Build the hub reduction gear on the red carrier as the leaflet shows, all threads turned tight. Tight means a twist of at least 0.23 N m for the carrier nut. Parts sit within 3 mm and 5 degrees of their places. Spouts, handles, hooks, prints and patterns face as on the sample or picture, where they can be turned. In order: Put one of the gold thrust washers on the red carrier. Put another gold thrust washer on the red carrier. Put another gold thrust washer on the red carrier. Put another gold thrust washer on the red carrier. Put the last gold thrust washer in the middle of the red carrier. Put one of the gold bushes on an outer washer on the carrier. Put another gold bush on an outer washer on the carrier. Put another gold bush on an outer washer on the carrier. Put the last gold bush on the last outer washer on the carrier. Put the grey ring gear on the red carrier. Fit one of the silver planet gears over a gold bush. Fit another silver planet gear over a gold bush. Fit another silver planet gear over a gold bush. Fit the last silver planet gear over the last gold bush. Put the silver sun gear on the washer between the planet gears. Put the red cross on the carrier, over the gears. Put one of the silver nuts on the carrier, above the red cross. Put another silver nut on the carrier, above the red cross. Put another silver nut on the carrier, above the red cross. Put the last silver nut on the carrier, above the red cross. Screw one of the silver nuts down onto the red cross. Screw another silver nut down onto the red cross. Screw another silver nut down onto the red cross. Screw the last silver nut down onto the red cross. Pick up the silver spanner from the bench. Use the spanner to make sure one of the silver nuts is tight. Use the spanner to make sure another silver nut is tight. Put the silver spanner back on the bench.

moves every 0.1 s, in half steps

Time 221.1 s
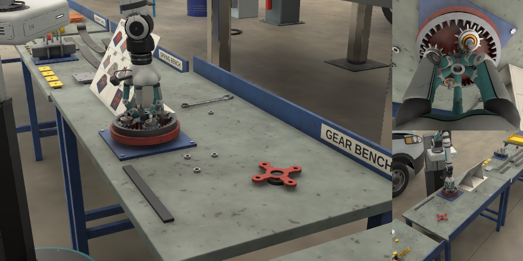C521 R459620602501600500515500599027t500479646i521493646m513517646r488518646l480493646e429460605

Rt500499499i500500499m500500499
R497500499i500500499m500501499r499500499l499500499
Rt500497500i502499500m501502500r498502500l497499500
Rt500498500i502499500m501502500
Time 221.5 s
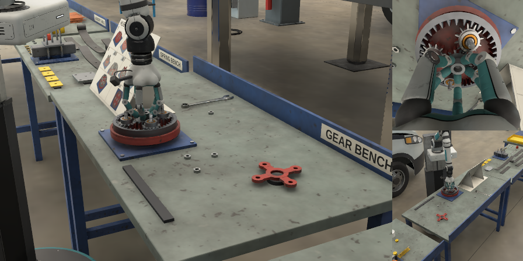C521 R459620602501600500515500599030t500477645i523493646m513518645r487519646l478493645e429460605

hold
hold
R496492497i499500500
R498480496i499500500m501502500
R501464490i500501500
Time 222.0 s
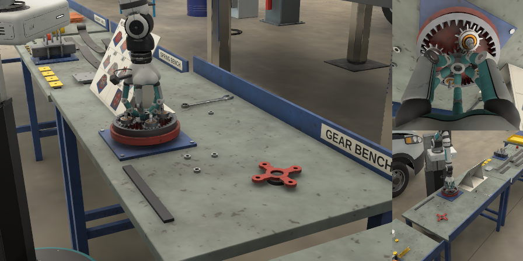C521 R459619601501600500515500599032t500476645i523492646m514519645r486520646l477492646e428459605

R507448480t500498501i501500501m501501501r499501501l499500501
R513446465i502499501m501501502l498500501
R520456450t500498501r499502501
R527472442m501501500r499501500
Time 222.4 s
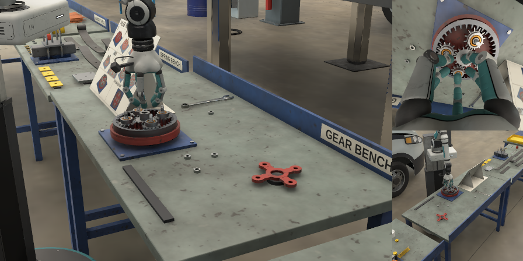C521 R462609595501600500515500599036t500474646i524492646m515521647r485521647l475492646e421453601

R526486440t500499500i501500500l499499500
R520496450i501500500
R513498465m500501500
R506498483
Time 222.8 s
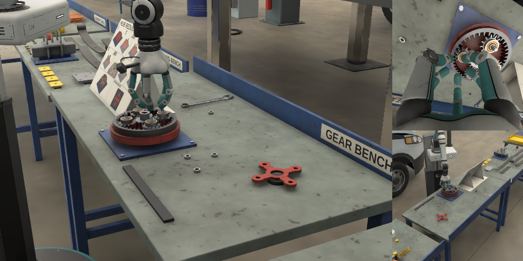C521 R467607584500600500515500599037t500473646i525492646m516522646r484521647l475491647e421454596

R501498493
hold
hold
hold
Rt500497501i505498502m502502501r498503501l495499502
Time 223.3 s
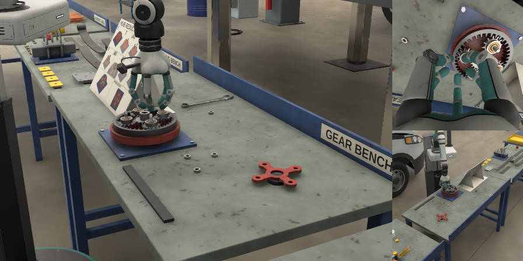C521 R468607583501600500515500599037t500473646i525492646m515522646r484522647l474491647e421454596

Rt500482506i520494505m511515506r489515505l480494505
Rt500462506i558481500m523531506r477532505l442481500
Rt500448501i576475485m527537502r471540502l424475485
Rt500457496i565479479m527536496r475535497l435479479
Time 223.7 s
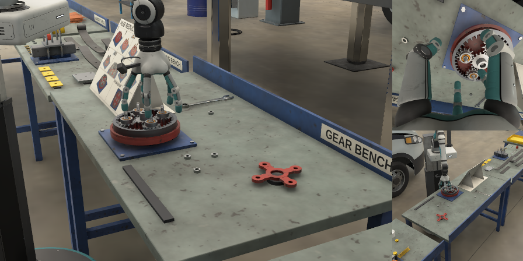C521 R468607584501600500515500599120t500429652i587472646m538553652r460555652l413472646e421454596

Rt500473494m519525494r482524494
Rt500486496l484495488
Ri506498494
Rt500497499r498503499
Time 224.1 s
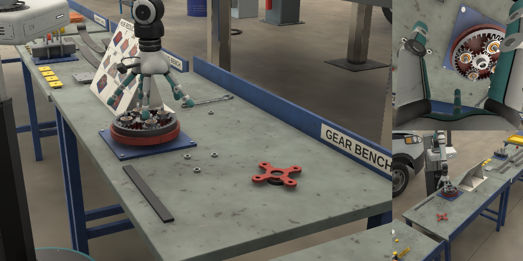C521 R468607584501600500515500599158t500409647i610464631m553572647r448571647l389464631e421454596

Rl498499498
Rt500502500 B503499500
Rt500501500i501500500 B511497500
Ri500500501l499500499 B522494500
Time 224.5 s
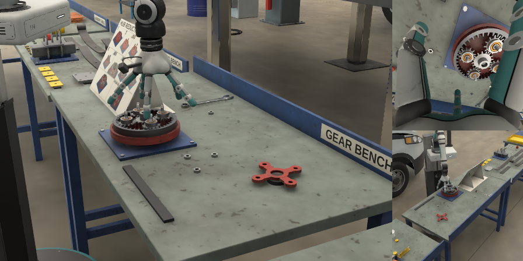C521 R469607583501600500515500599158t500410647i613463629m553572647r447573647l388463629e423454595

Ri500500501 B533492499
B539490499
B541490499
Rl498499498 B539490500
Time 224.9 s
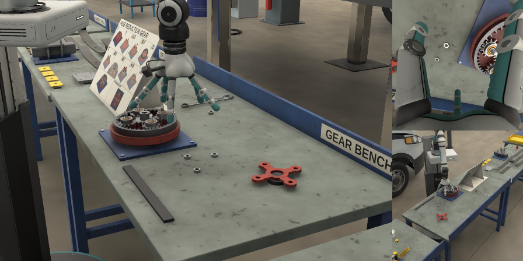C521 R486607575501600500515500599158t500410647i612464630m553572647r447573647l389464631e438454588

B533492500
Ri502499498 B523494500
Rl499500499 B511497499
hold
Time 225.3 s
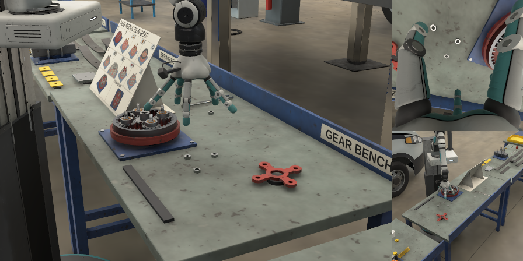C521 R494607571500600500515500599158t500410647i612463630m553572647r447573647l387463629e447454584

Ri500500499
hold
hold
hold
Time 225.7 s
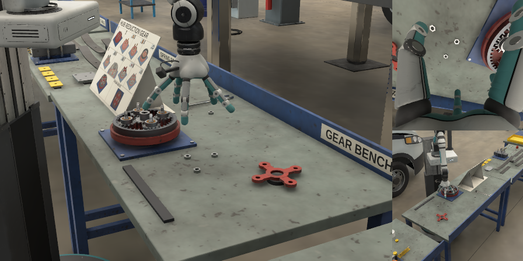C521 R494607571501600500515500599158t500410647i612464629m553572647r447573647l389464631e447454584

Ri500500501
hold
Ri500500501
hold
Rt500501500m499500500r501499500
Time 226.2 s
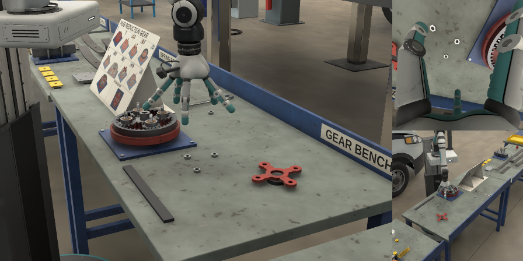C521 R494607571501600500515500599158t500410647i612463630m553572647r447573647l389464631e447454584

R505502493t500504500m497497500r503496500
R517506486t500508500m496494500r505494500
R534510475500496500500t500510500m495492500r506492500
R550516461500490500500t500510499m494492499r506492499
